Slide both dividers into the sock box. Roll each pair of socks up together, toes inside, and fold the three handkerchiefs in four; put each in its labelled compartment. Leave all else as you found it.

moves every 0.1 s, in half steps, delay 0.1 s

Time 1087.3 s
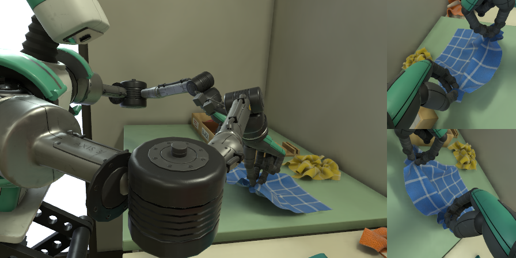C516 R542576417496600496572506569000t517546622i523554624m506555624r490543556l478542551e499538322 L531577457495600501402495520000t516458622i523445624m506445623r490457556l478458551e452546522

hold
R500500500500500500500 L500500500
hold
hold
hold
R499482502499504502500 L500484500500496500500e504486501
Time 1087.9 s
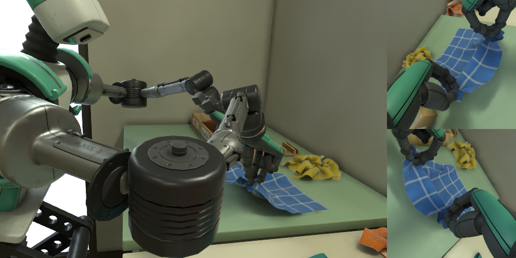C516 R541576416495600496572506569000t517546622i523554624m506555624r490543556l478542551e499538322 L530577457494600501402494519000t516458622i523445624m506446623r490457556l478458551e452546522

R499466502499508502500 L500466500500492503500
R500454503497510500500 L499454502500490503500
R502456501496510502500 L497456500500490503500
R502456501498510503500 L499456502502490504500
R502456501498510503500 L500456500502490504500
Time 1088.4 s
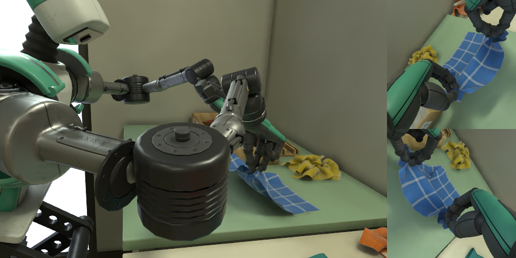C516 R541567417493600495577509563000t517546622i523554624m506555624r490543556l478542551e500535324 L529569457492600500401492512000t516458622i523445624m506445623r490457556l478458551e455543522

R502456501496510502500 L500456500502490504500
R502456501496510502500 L499456502500490503500
R499456502498510503500 L499456502500490503500
R502456501499510502500e505472514 L500456500500490503500
R503458502499510502500 L503460502502490504500
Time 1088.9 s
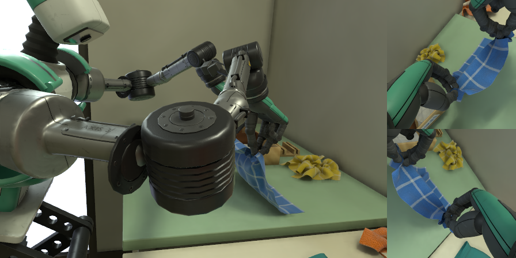C516 R541557417490599494582512556000t517546622i523554624m506555624r490543556l478542551e502530327 L529558457489599500401489503000t516458622i523445624m506445623r490457556l478458551e459538519

R506460502499508502500 L506460505500492503500
R508462503499508502500 L508462503500492503500
R509462502498508503500 L508462503500492503500
R508462503498508503500 L508462503500492503500
R509462502499508502500 L506462505500494503500
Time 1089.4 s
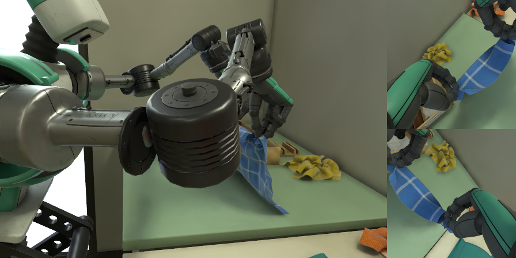C516 R543547418488599493586514550000t517546622i523555624m506555624r490543556l478542551e503525331 L531548458487599500401487496000t516458622i523445624m506445623r490457556l478458551e463533516

R508462503497506500500 L506462505500494503500
R508462503499506502500 L508462503500492503500
R508462503499508502500 L508462503499492502500
R509462502499508502500 L508462503499492502500e507472490
R508462503499508502500i499496498 L506462505500492503500
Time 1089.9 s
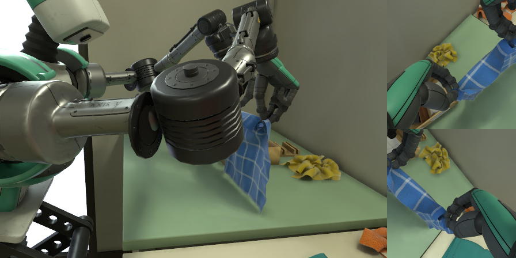C516 R545538418486599493588516544000t517546622i523555624m506555624r490543556l478542551e504520336 L533539459484599498402484490000t516458622i523445624m506445623r490457556l478458551e466528513

R508464503499506502500 L506464505500492503500e504466491
R504478501 L504476501
R503490500
hold
hold
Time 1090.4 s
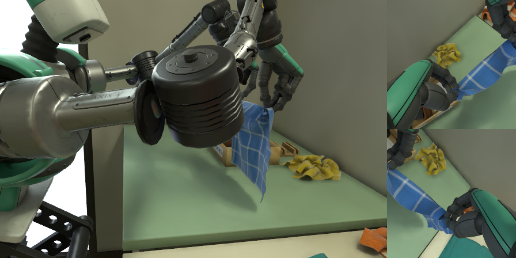C516 R546532419485599493590517541000t517546622i523555624m506555624r490543556l478542551e504516340 L534533460483599498403483485000t516458622i523445624m506445623r490457556l478458551e467522511

R500498500500502500500
hold
hold
R498500499
hold
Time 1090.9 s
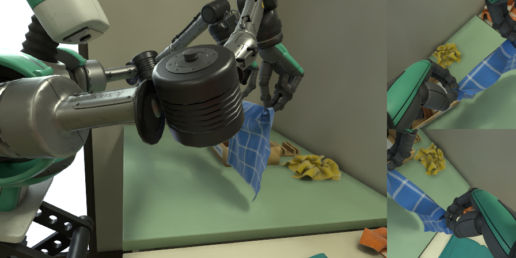C516 R546532419484599493590517540000t517546622i523555624m506555624r490543556l478542551e504516340 L534533460483599498403483485000t516458622i523445624m506445623r490457556l478458551e467522511

hold
hold
hold
hold
hold
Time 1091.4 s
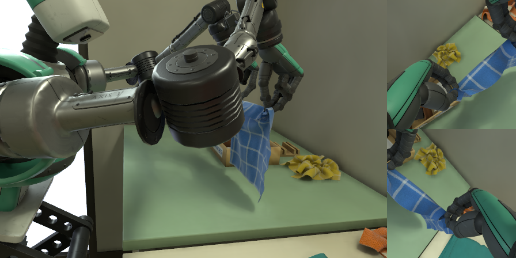C516 R546532419484599493590517540000t517546622i523555624m506555624r490543556l478542551e504516340 L534533460483599498403483485000t516458622i523445624m506445623r490457556l478458551e467522511

hold
hold
hold
hold
hold
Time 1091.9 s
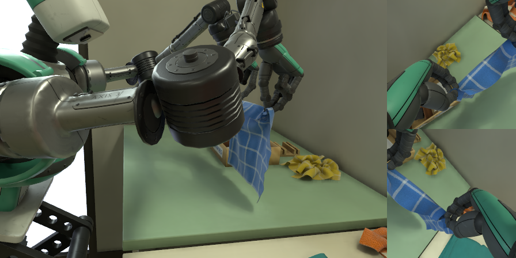C516 R546532419484599493590517540000t517546622i523555624m506555624r490543556l478542551e504516340 L534533460483599498403483485000t516458622i523445624m506445623r490457556l478458551e467522511

hold
hold
hold
hold
hold
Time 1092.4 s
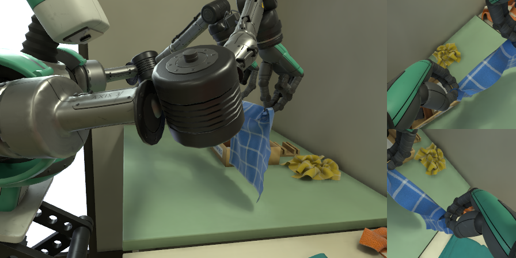C516 R546532419484599493590517540000t517546622i523555624m506555624r490543556l478542551e504516340 L534533460483599498403483485000t516458622i523445624m506445623r490457556l478458551e467522511

hold
hold
hold
hold
hold
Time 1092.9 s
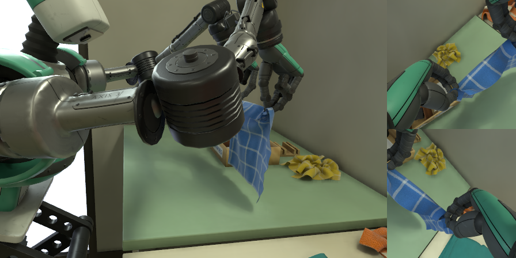C516 R546532419484599493590517540000t517546622i523555624m506555624r490543556l478542551e504516340 L534533460483599498403483485000t516458622i523445624m506445623r490457556l478458551e467522511

hold
R482500494 L482500494e491490508
R468500486 L467500488e483482517
R457498481e491498471 L456498482e481482519
R456498482 L456498482e485488514
R457498483 L457498483e483482513
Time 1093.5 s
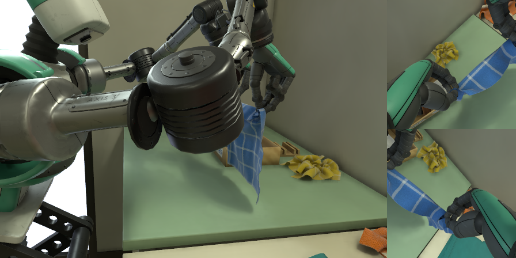C516 R540532416485599493590517540000t517546622i523555624m506555624r490543556l478542551e504517336 L528533457483599498402483486000t516458622i523445624m506445623r490457556l478458551e464520513

R459500482 L459500485e483482513
R459498482 L457498483
R457500481 L456500482e488490509
R459498482499500502500 L457498483e486484509
R460498483 L460500483e486484509
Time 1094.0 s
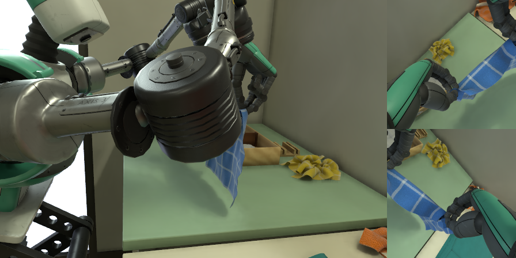C516 R529532412485599493590517540000t517546622i523555624m506555624r490543556l478542551e501517330 L517533453483599498402483485000t516458622i523445624m506445623r490457556l478458551e461517516

R468500486 L468500486e491490506
R476506489 L474506491
R482506494 L482504494
R482504494 L482506494
R482504494 L482506494
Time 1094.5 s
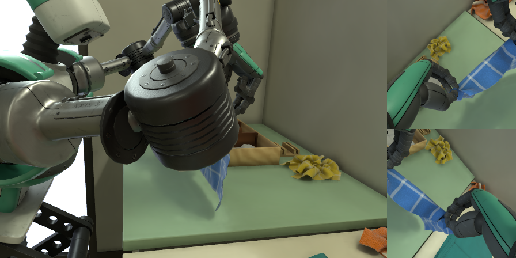C516 R523533409484598493590517540000t517546622i523555624m506555624r490543556l478542551e500517326 L511534450483599498402483485000t516458622i523445624m506445623r490457556l478458551e458515518

R480504493 L480506493
R483506493 L483504493
R483506493 L485504494
L490504497
hold
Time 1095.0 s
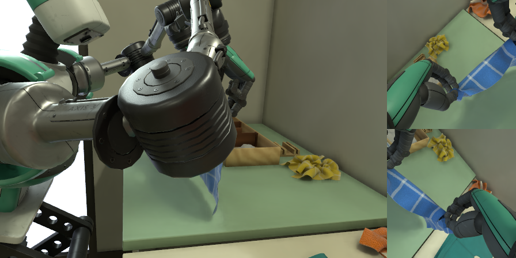C516 R518534407484598493590517540000t517546622i523555624m506555624r490543556l478542551e499518323 L506536449483599498403483485000t516458622i523445624m506445623r490457556l478458551e458515518

hold
hold
hold
hold
hold
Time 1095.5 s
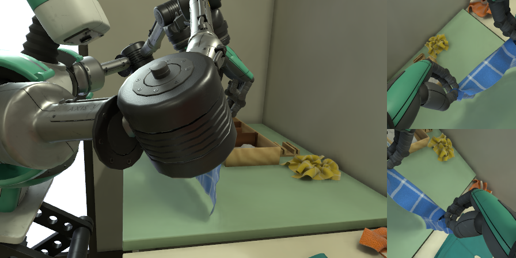C516 R518534407484598493590518540000t517546622i523555624m506555624r490543556l478542551e499518323 L506536449483599498403483485000t516458622i523445624m506445623r490457556l478458551e458515519

hold
hold
hold
R502504501 L503504500
R503510502500498500500 L504510501
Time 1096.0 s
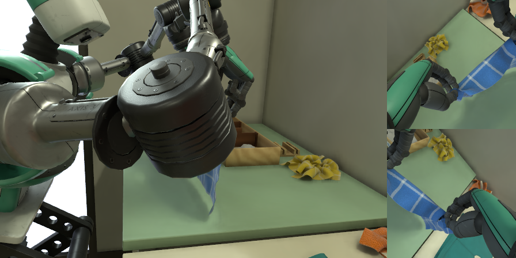C516 R518534407484598493590518540000t517546622i523555624m506555624r490543556l478542551e499518323 L506536449483599498403483485000t516458622i523445624m506445623r490457556l478458551e458515519

R506514502 L506514502
R509514502 L509514502499500502500
R512512504 L513512502
R518512506 L516510505
R520510507499500502500 L520508507
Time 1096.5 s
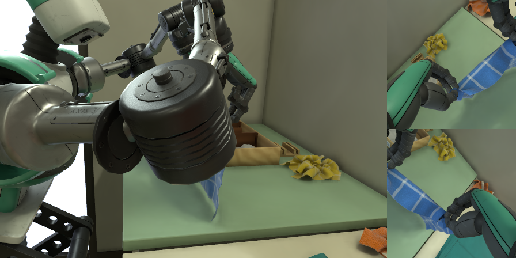C516 R520538408484598492590518541000t517546622i523555624m506555624r490543556l478542551e499520323 L508539449482598497403482486000t516458622i523445624m506445623r490457556l478458551e458517519

R521510505 L522508507500500503500
R521510505499500502500 L522510507
R521510505 L521510505
R520510507500500503500 L521510505499500502500
R520508507 L521510505
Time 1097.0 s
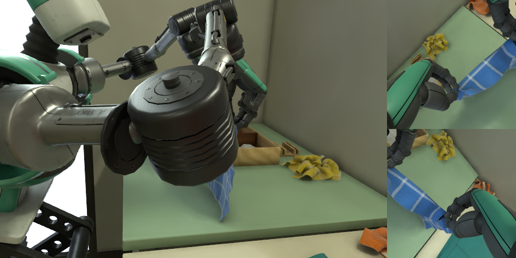C516 R526540409483598492589519541000t517546622i523555624m506555624r490543556l478542551e500521325 L514542451481598497403481486000t516458622i523445624m506445623r490457556l478458551e459518518

R520510507499500502500e502498507 L521510505
R521510505 L520510507500500500500
R521512505 L520510507
R520514507 L518514506
R520516507 L519516504
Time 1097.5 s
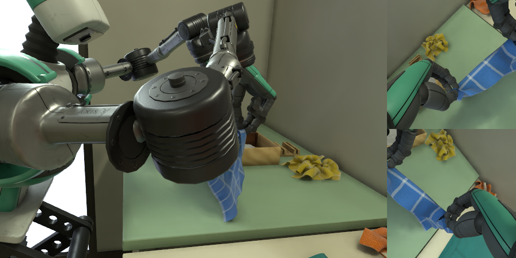C516 R531543411481598491589521541000t517546622i523555624m506555624r490543556l478542551e501522327 L519544452480598497403479486000t516458622i523445624m506445623r490457556l478458551e460520517

R519516504 L521518505
R519518504 L518518506
R518518506 L518516506
R518518506 L518516506500500500500
R518516506 L521516505e501498498
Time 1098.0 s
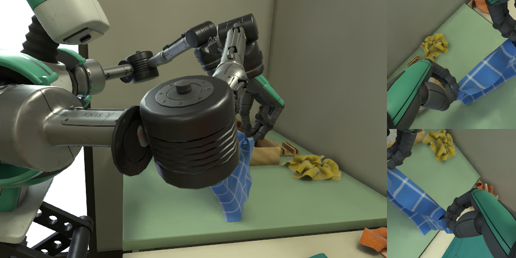C516 R536548413481598491589521541000t517546622i523555624m506555624r490543556l478542551e502524329 L524549454480598497403479486000t516458622i523445624m506445623r490457556l478458551e461522517

R521516505 L521516505e501498498
R518516506 L521514505e505506496
R518518506 L518518506e505510496
R518518506 L518518506
R521514505 L518516506
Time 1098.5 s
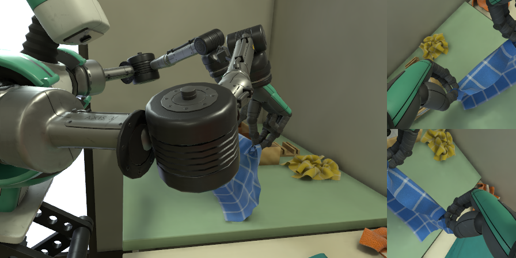C516 R541552414481598491589521541000t517546622i523555624m506555624r490543556l478542551e503526331 L529553455479598497403479486000t516458622i523445624m506445623r490457556l478458551e462523516

R519516504 L518516506
R518516506501500498500 L518516506500500497500
R518516506 L519516504
R518516506502500497500 L520516507
R518516506 L520516507501500498500
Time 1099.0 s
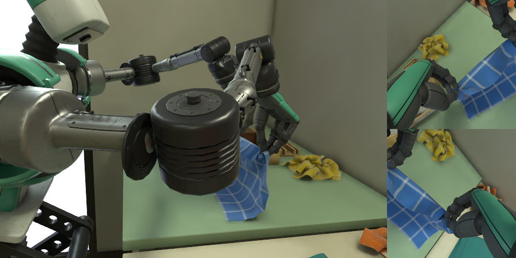C516 R546556416482598491589520541000t517546622i523555624m506555624r490543556l478542551e504527333 L534558457480598497403480486000t516458622i523445624m506445623r490457556l478458551e463525516

R519518504 L518516506
R521516505 L519516504
R519516504500500497500 L519516504500500497500
R518516506 L519516504
R517516507501500498500 L518516506501498496500
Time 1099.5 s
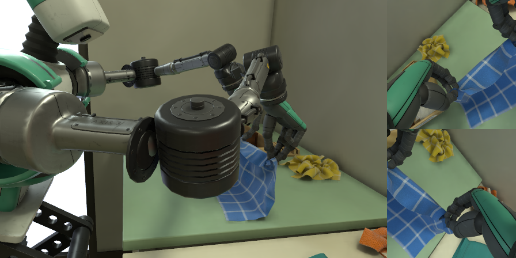C516 R551561417483598492589519541000t517546622i523555624m506555624r490543556l478542551e504529334 L539562458481598497403481486000t516458622i523445624m506445623r490457556l478458551e464527514

R518514506501500498500 L518514506
R512510504 L512510504
hold
hold
R498498499
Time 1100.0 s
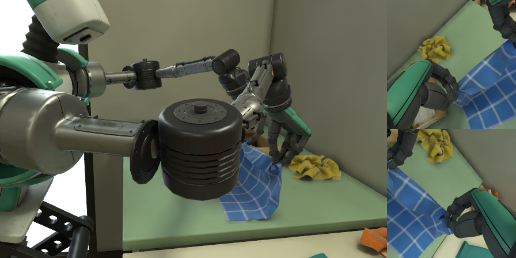C516 R554563418484598492589518541000t517546622i523555624m506555624r490543556l478542551e505531336 L542565459483598497403483485000t516458622i523445624m506445623r490457556l478458551e465528514

hold
hold
hold
L498498499
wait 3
R502504501501502498500 L505502504500504500500
R505508504502504497500 L511508506500508497500
R507512508502504497500 L516512509501508496500
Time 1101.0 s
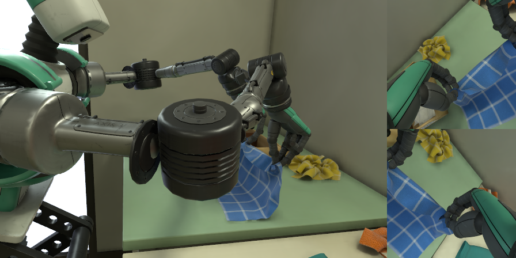C516 R554563418484599493590517541000t517546622i523555624m506555624r490543556l478542551e505531336 L542564459483599497402483486000t516458622i523445624m506445623r490457556l478458551e465528514

R507512508501504496500 L516512509501508496500
R507512508501504496500 L516512509501508496500
R506512505502504497500 L514514508501508496500
R508512506502504497500e500500500 L514514508501508496500
R508512506502504497500 L515512506499508494500i499505498
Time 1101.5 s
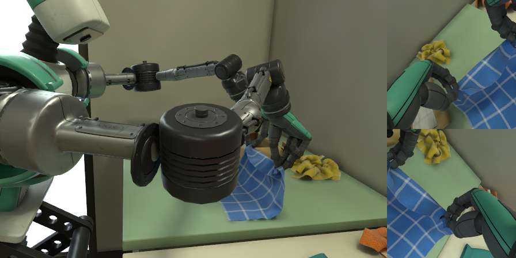C516 R556567420487599495592514538000t517546622i523555624m506555624r490543556l478542551e505532337 L546568461486599499401486493000t516458622i523445624m506445623r490457556l478458551e464530514

R507512508502504494500 L517512507499508494500
R504514505502502494500 L514512508499506494500
R496514502502498494500 L502514504499508494500
R488514499503494492500 L490516500500510493500e483504517
R484516498504492491500 L484516498500512490500
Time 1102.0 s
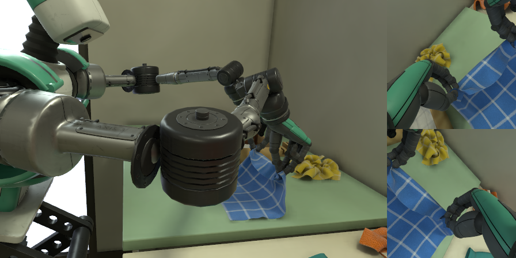C516 R558570421491600497593510536000t517546622i523555624m506555624r490543556l478542551e505533336 L550571463490600500400490500000t516458622i523445624m506445623r490457556l478458551e464533515

R482518497504490491500 L481516499500510490500
R481516496505490494500 L480516497499510492500
R479512495504490495500 L479514495499510494500
R478510496502490497500 L479510495498510496500
R478510496502490497500 L479510495500510497500
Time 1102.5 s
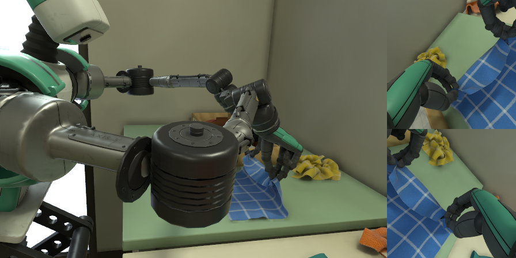C516 R554574420498600499590502544000t517546622i523555624m506555624r490543556l478542551e503536330 L546575462498600500400498509000t516458622i523445624m506445623r490457556l478458551e458535520

R478512496502490497500 L478512496500510497500
R479512495502490497500 L478512496500510497500
R478512496501490498500 L478510496498510496500
R478510496501490498500 L478510496498510496500
R478510496502490497500 L478512496500510497500
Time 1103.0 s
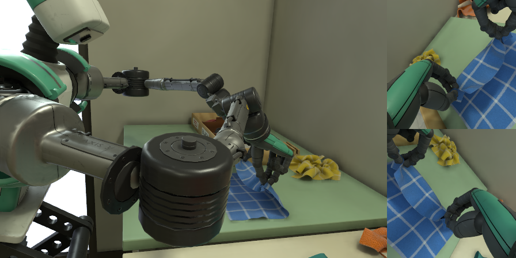C516 R548577419501600501586499551000t517546622i523555624m506555624r490543556l478542551e500538325 L541578461501600500402501518000t516458622i523445624m506445623r490457556l478458551e454537523

R479512495502490497500 L480512497500510497500
R481514496501488498500 L481512496500512497500
R482514497500488500500 L481514496498512499500
R482514497500488500500e493498485 L482514497500512500500
R480514497500488500500 L482514497500512500500
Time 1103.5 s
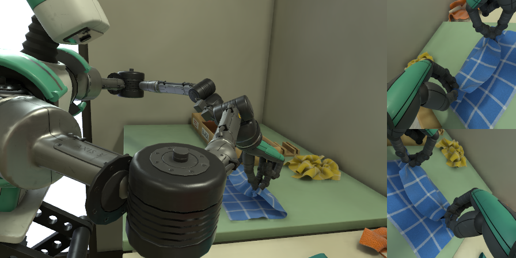C516 R544580419503600502580497559000t517546622i523555624m506555624r490543556l478542551e498540321 L536581460503600499404503527000t516458622i523445624m506445623r490457556l478458551e449538526

R481514496500488500500 L481514496500512500500
R482512497500488500500 L481514496500512500500
R481514499500486500500 L481514496500514500500
R482514497500488500500 L484514498500512500500e488496506
L490508497500508500500
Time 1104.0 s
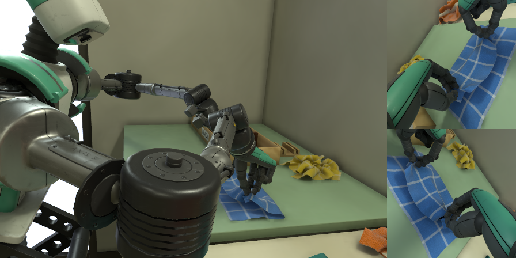C516 R539584418503600502573496568000t517546622i523555624m506555624r490543556l478542551e497541318 L531585459503600499407503537000t516458622i523445624m506446623r490457556l478458551e446540528

R496502499
L498500499
hold
hold
hold
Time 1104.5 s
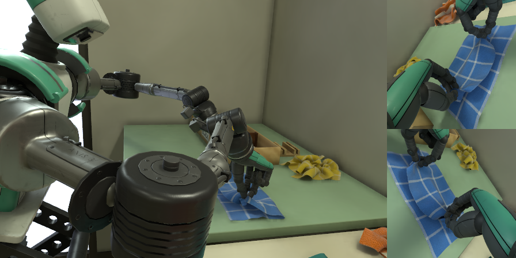C516 R538585418502600502572497570000t517546622i523555624m506555624r490543556l478542551e496541317 L530586459503600499409503540000t516458622i523445624m506446623r490457556l478458551e445539528

hold
R497504500500492500500 L498504499500504500500
R497508500500486500500 L496510499502508501500
R497512500499484502500 L493514500500510503500
R497510500499484502500 L493512500500510503500
R496512499499484502500 L494512498500510500500
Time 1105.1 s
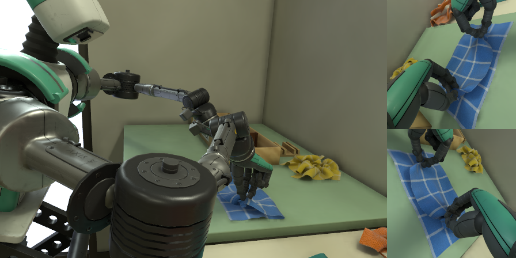C516 R537587418502600502565497576000t517546622i523555624m506555624r490543556l478542551e496541317 L529588459502600499411502545000t516458622i523445624m506446623r490457556l478458551e445539528

R496510499500486500500 L494512498500510500500
R498508499500490500500
hold
R500500500 L500500500
hold
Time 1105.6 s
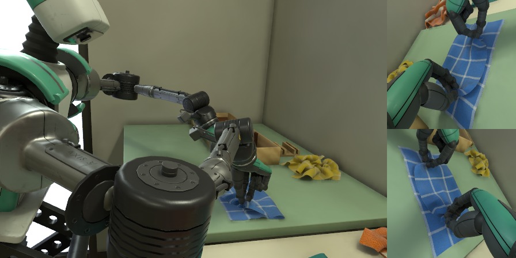C516 R537589418501600502558498581000t517546622i523555624m506555624r490543556l478542551e495542317 L528590459502600499413502550000t516458622i523445624m506446623r490457556l478458551e444540529

hold
L500500500500502500500
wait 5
R497498498t500508497i499496499 L497500500t501491497
R496500495t499502499i500499500m499497499r500499502l501499502 L493500502t500496499i499502499m500501500r500501502l500500501
R496500495t499491502i500504501m500504500r500498507l501499503 Lt499507502i500495501m500494502r500501504l501502505
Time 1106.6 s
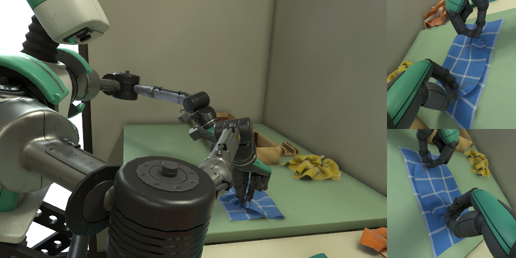C516 R537589418501600502559498581000t517546622i523555624m506555624r490543556l478542551e495542317 L528591459502600499414502550000t516458622i523445624m506446623r490457556l478458551e444540529

R496500495t498489503m500505501r500498508l501498507 L495500504t499510502m500494502r500501506
R495500494t498483503i500509501m500511501 L495500504t499515502i501490501m500489501r500501504l501502506
R495500494t499493501i501503501m500504501r500499503l500499504 L494500505t500506501i501497501m500497501
R495500496t500492500i501507500m500506500r500500502 L493498502t500507500i500494500m500494500r500500502l500500503
R495500496t500499500i500502500m500501500l500500501 L493498502t500502500i500498500m500498500r500500502
